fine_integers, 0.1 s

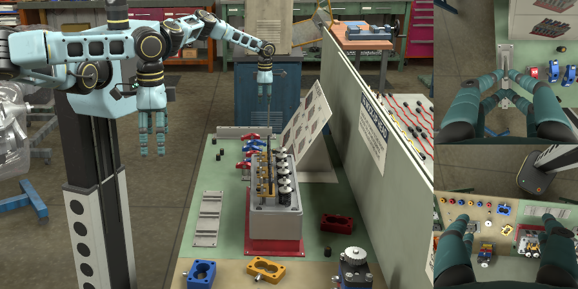R 330 -289 399, 0 0 -100, -44 90 0, 112, tips 19 -66 131, 19 66 131, -19 66 131, -19 -66 131. L 248 721 172, 0 0 -100, 34 -94 0, 3, tips 19 10 131, 19 -9 132, -19 -6 130, -19 6 130. Base. Camera 896 -1171 831, -39 83 -40, 91 41 -2
33032,-28894,39920,7118,-30580,-5,11170,1856,-6591,13113,1857,6574,13119,-1857,6573,13120,-1857,-6574,13120,24790,72143,17193,30933,5462,-57,256,1860,954,13079,1857,-921,13167,-1857,-562,12968,-1857,580,12970,0,0,0

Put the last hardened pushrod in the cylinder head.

33025,-28909,39918,7119,-30587,-8,11170,1856,-6583,13117,1857,6567,13123,-1857,6567,13123,-1857,-6567,13123,24747,72124,18881,30935,5458,-44,0,1860,9,12682,1857,661,12463,-1857,423,12498,-1857,-407,12500,5,-9,-1
